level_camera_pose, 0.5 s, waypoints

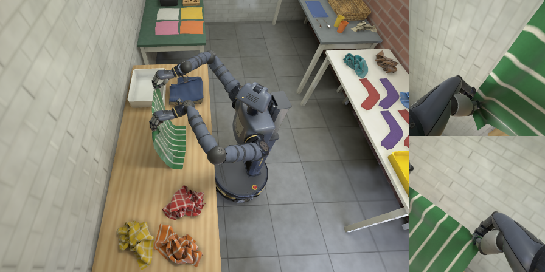R -301 983 967, -57 78 -24, -76 -62 -20, 0, tips 16 47 122, 18 56 126, 4 52 125, -13 48 121, -28 49 109. L -285 998 683, -54 71 -45, 79 62 3, 0, tips 13 -45 124, 24 -51 126, 3 -52 126, -13 -47 122, -28 -49 109. Base. Camera 1423, -1 85 53, 100 1 0
R425746492443578476424438480000t500500500i500500500m500500500r500500500l500500500 L429749421446571455579562503000t500500500i500500500m500500500r500500500l500500500 B500500500

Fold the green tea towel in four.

R412759491439575475427435481000t502520490i501483493m501493496 L417762420443569455576565503000t505473486i495517492m501511495r500499500l500499500
